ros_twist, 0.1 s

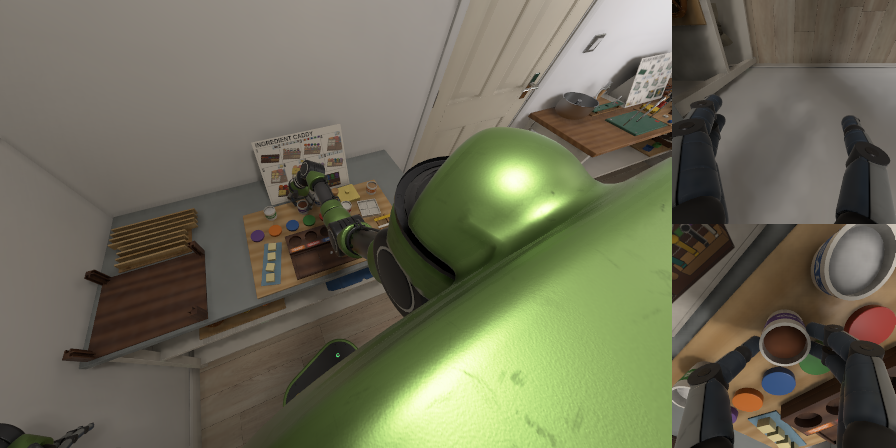R 673 -412 55, 0 0 -100, -86 -52 1, 47, tips 0 -32 146, 12 32 147, -12 31 147. L 407 529 84, 11 8 -99, -86 50 -6, 126, tips 0 75 145, 12 -74 147, -12 -74 147. Base. Head -45 55. Camera 85 -51 871, 40 -40 -82, -70 -71 0

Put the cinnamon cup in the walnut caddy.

right_twist: {linear: {x: 0.000, y: 0.000, z: 0.000}, angular: {x: 0.00, y: 0.00, z: 0.00}}
right_gripper: {position: 0.030}
right_thumb: {thumb_x: 0.000, thumb_y: 0.069, thumb_z: -0.019}
right_index: {index_x: 0.000, index_y: -0.050, index_z: -0.009}
right_middle: {middle_x: 0.000, middle_y: -0.050, middle_z: -0.009}
left_twist: {linear: {x: 0.000, y: 0.000, z: 0.000}, angular: {x: 0.00, y: 0.00, z: 0.00}}
left_gripper: {position: 0.126}
left_thumb: {thumb_x: 0.000, thumb_y: 0.000, thumb_z: 0.000}
left_index: {index_x: 0.000, index_y: 0.000, index_z: 0.000}
left_middle: {middle_x: 0.000, middle_y: 0.000, middle_z: 0.000}
cmd_vel: {linear: {x: 0.000, y: 0.000}, angular: {z: 0.00}}
head: {pan: 0.00, tilt: 0.00}
